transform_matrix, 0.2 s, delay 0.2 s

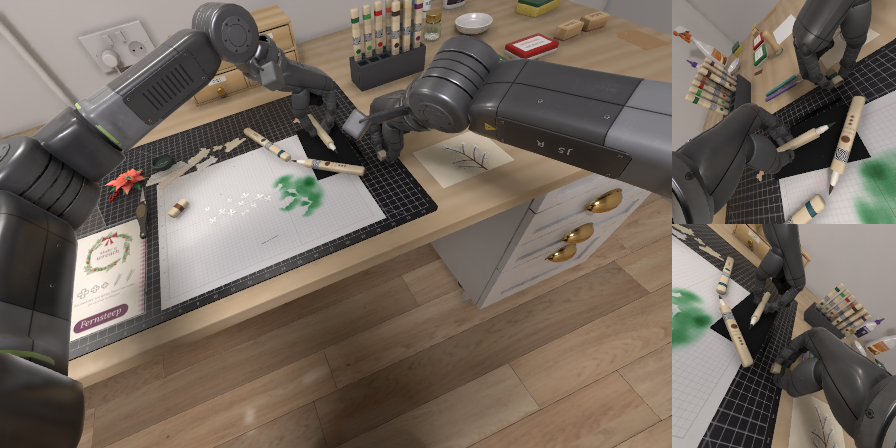R 646 176 27, 12 11 -99, 72 67 16, 11, tips 14 33 125, 24 58 126, 6 60 126, -10 43 56, -22 42 51. L 671 317 35, 2 3 -100, -81 59 1, 7, tips 14 -34 124, 24 -55 126, 7 -57 126, -10 -43 55, -22 -42 51. Camera 238 40 388, 51 34 -79, 40 -91 -14
right matrix: -0.681 0.723 0.118 0.646 0.733 0.673 0.106 0.176 -0.003 0.158 -0.987 0.027; gripper: 0.011; thumb: 0.014 0.033 0.125; index: 0.024 0.058 0.126; middle: 0.006 0.060 0.126; ring: -0.010 0.043 0.056; little: -0.022 0.042 0.051
left matrix: -0.589 -0.808 0.017 0.671 -0.807 0.589 0.033 0.317 -0.037 0.006 -0.999 0.035; gripper: 0.007; thumb: 0.014 -0.034 0.124; index: 0.024 -0.055 0.126; middle: 0.007 -0.057 0.126; ring: -0.010 -0.043 0.055; little: -0.022 -0.042 0.051

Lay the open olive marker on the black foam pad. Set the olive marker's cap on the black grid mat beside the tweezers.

right matrix: -0.681 0.723 0.118 0.646 0.733 0.672 0.107 0.178 -0.002 0.159 -0.987 0.021; gripper: 0.000; thumb: 0.016 0.054 0.117; index: 0.022 0.048 0.122; middle: 0.006 0.049 0.121; ring: -0.011 0.043 0.056
left matrix: -0.589 -0.808 0.024 0.671 -0.807 0.589 0.036 0.317 -0.043 0.002 -0.999 0.021; gripper: 0.000; thumb: 0.016 -0.054 0.117; index: 0.022 -0.048 0.123; middle: 0.006 -0.045 0.121; ring: -0.010 -0.044 0.055; little: -0.021 -0.042 0.051
